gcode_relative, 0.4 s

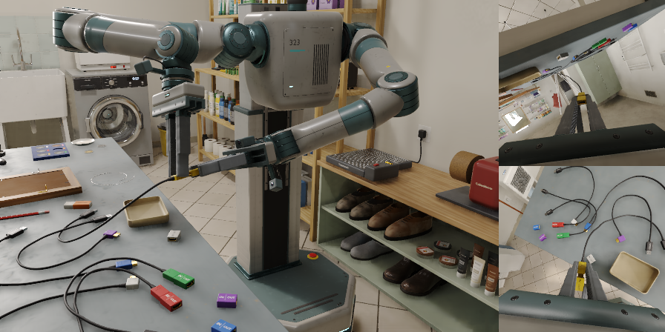R 473 -555 141, 35 -16 -92, -92 -27 -30, 19. L 462 -506 132, 28 -96 0, 91 27 31, 21. Camera 1269 -809 418, -84 44 -31, 46 89 -1

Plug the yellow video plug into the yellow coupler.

T1 G91 G1 X-2.6 Y8.9 Z-0.1 A1.0 B0.3 C0.1 S0.2
T2 G91 G1 X1.6 Y-4.8 Z0.1 A0.0 B0.0 C0.0 S0.4
